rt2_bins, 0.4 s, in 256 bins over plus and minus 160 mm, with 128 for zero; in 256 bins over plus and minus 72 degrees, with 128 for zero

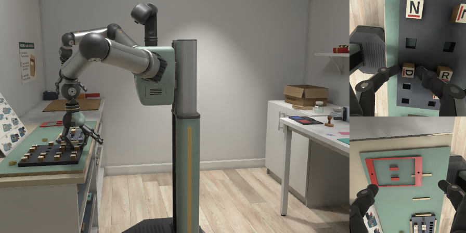R 511 -410 202, -1 -1 -100, -100 -1 1, 100, tips 0 -59 145, 23 101 130, 0 58 147, -23 102 129. L 399 254 50, -6 1 -100, 100 0 -6, 24, tips 0 21 144, 23 -102 129, 0 -20 147, -23 -102 129. Base. Camera 216 1772 454, -15 -97 -19, -99 16 0

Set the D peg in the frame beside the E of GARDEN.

0 128 128 128 128 128 128 53 128 128 128 128 128 128 128 128 128 128 128 128 128 128 128 128 128 128 253 128 124 129 128 128 128 128 135 128 128 128 128 128 128 128
